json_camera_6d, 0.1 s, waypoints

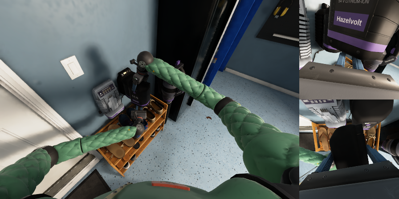R -76 -100 787, -25 52 81, 48 -67 57, 97. L -81 35 929, 0 -81 59, 100 0 0, 20. Camera 1085, 0 -65 -76
{"right": {"position": [-0.076, -0.100, 0.787], "rotation": [-0.842, -0.533, 0.082, 0.476, -0.665, 0.575], "gripper": 0.097}, "left": {"position": [-0.081, 0.035, 0.929], "rotation": [-0.003, -0.586, -0.810, 1.000, -0.001, -0.003], "gripper": 0.020}}

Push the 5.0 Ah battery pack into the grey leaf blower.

{"right": {"position": [-0.051, -0.124, 0.793], "rotation": [-0.741, -0.649, 0.173, 0.631, -0.584, 0.510], "gripper": 0.087}, "left": {"position": [-0.056, 0.008, 0.933], "rotation": [-0.007, -0.573, -0.820, 1.000, -0.010, -0.001], "gripper": 0.020}}
